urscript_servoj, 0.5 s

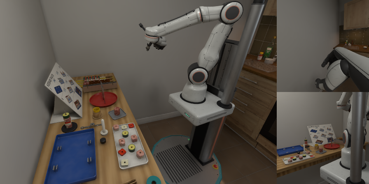R joints 37 -21 134 -98 102 127, 174 -405 1215, -4 -72 -70, -95 -20 25, 34, tips 22 26 177, 22 101 178, 9 62 105, -14 57 94, -30 55 85. Torso joints 535. Base. Camera 768 667 1481, -36 -80 -48, -91 40 0
servoj([0.6395, -0.3730, 2.3311, -1.7155, 1.7850, 2.2225])
rq_move(191)
set_thumb([0.022, 0.026, 0.177])
set_index([0.022, 0.101, 0.178])
set_middle([0.009, 0.062, 0.105])
set_ring([-0.014, 0.057, 0.094])
set_little([-0.030, 0.055, 0.085])
set_torso([0.535])
set_base([0.000, 0.000, 0.0000])

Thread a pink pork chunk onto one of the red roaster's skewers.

servoj([0.3131, -0.4455, 2.3435, -1.6694, 1.8736, 2.1453])
rq_move(213)
set_thumb([0.021, 0.035, 0.177])
set_index([0.021, 0.097, 0.178])
set_middle([0.009, 0.062, 0.106])
set_ring([-0.014, 0.058, 0.094])
set_little([-0.029, 0.055, 0.085])
